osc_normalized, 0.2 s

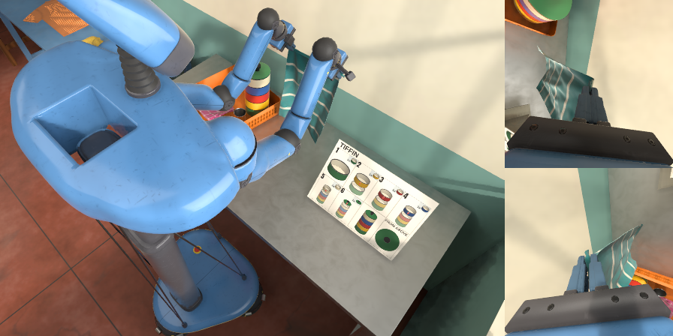R 715 -135 477, 63 2 -78, -78 -1 -63, 9. L 717 96 480, 63 -1 -78, 78 0 63, 3. Base. Camera -238 -600 1298, 42 40 -81, 69 -73 -1

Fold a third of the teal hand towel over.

[0.000, 0.000, 0.000, 0.000, 0.000, 0.000, 0.91, -0.002, -0.001, 0.003, 0.000, 0.000, 0.000, 0.88, 0.000, 0.000, 0.000]
